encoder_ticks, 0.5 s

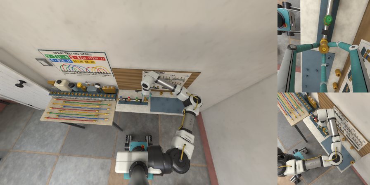R joints 91 33 -80 95 -93 98 -94, 531 -60 98, 0 0 -100, 91 -41 0, 27, tips 0 -19 199, 17 10 199, -18 10 199. Torso joints 283. Base. Camera 125 -5 981, 47 1 -88, 1 -100 0
3087,2421,1138,3127,989,3161,975,27,0,-19,199,17,10,199,-18,10,199,283,0,0,2048

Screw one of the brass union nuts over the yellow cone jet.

3079,2421,1138,3127,982,3157,1105,12,0,-7,195,1,0,193,0,0,192,283,0,0,2048
